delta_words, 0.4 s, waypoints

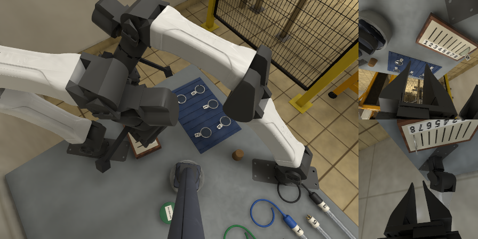R -165 476 321, -58 77 -26, 44 2 -90, 20. L -84 494 187, 26 94 23, -66 -1 75, 30. Camera 624, 0 90 43, 100 0 0

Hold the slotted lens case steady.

R right 4 down 4 near 2 tipnear 1 tipright 1 L left 4 tipleft 1
